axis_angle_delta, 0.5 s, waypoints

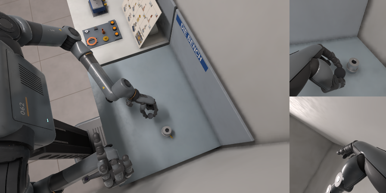R 303 -244 1372, 10 70 70, 26 -70 66, 96, tips 17 -13 122, 29 106 123, 6 107 125, -18 107 121. L 476 -101 911, -9 -61 -79, -99 0 11, 13, tips 16 -26 123, 25 -66 125, 6 -45 64, -13 -42 57. Camera 402 -292 1772, 9 32 -94, 94 -35 -3

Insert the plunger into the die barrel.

right position: -0.1 0.0 -0.1; rotation: -0.66 -0.64 0.38 0.1
left position: 5.3 -4.1 -0.4; rotation: 0.08 -0.70 0.71 0.3; gripper: 0.0; thumb: 0.2 -0.9 -0.2; index: -0.1 0.9 -0.3; middle: 0.0 0.0 0.0; ring: 0.0 0.0 0.0
